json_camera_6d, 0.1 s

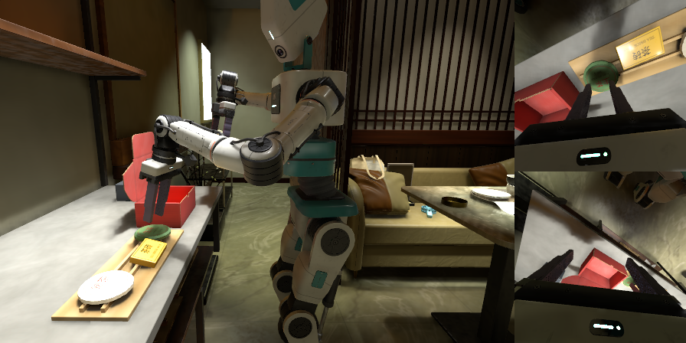R -156 -103 1111, -18 98 8, 45 15 -88, 128. L -297 123 811, -26 93 26, -26 19 -95, 43. Base. Camera 373, 1 -98 -21
{"right": {"position": [-0.156, -0.103, 1.111], "rotation": [0.875, 0.120, 0.470, 0.451, 0.155, -0.879], "gripper": 0.128}, "left": {"position": [-0.297, 0.123, 0.811], "rotation": [0.930, 0.313, -0.190, -0.258, 0.194, -0.946], "gripper": 0.043}, "base": [0.000, 0.000, 0.000]}

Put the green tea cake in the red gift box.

{"right": {"position": [-0.177, -0.099, 1.152], "rotation": [0.799, 0.164, 0.579, 0.558, 0.156, -0.815], "gripper": 0.128}, "left": {"position": [-0.294, 0.127, 0.808], "rotation": [0.928, 0.315, -0.198, -0.267, 0.194, -0.944], "gripper": 0.083}, "base": [0.000, 0.000, 0.000]}
